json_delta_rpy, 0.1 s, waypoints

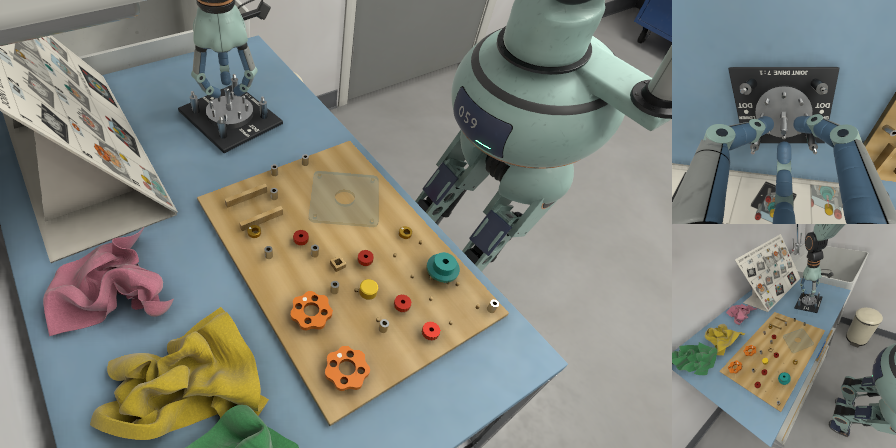R 481 -252 75, 1 0 -100, 34 94 0, 28, tips 0 -22 147, 19 11 146, -20 12 146. Base. Camera 739 479 606, -38 -52 -77, -85 53 6

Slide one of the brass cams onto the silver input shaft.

{"arm": {"position": {"x": -15.9, "y": 68.9, "z": 20.0}, "rotation": {"roll": 0.2, "pitch": 0.0, "yaw": -9.9}, "thumb": {"thumb_x": 0.0, "thumb_y": -0.4, "thumb_z": 0.0}, "index": {"index_x": 0.5, "index_y": 0.2, "index_z": 0.0}, "middle": {"middle_x": 0.3, "middle_y": -1.0, "middle_z": 0.0}}, "base": {"forward": -0.4, "left": -0.3, "turn_left": 0.0}}
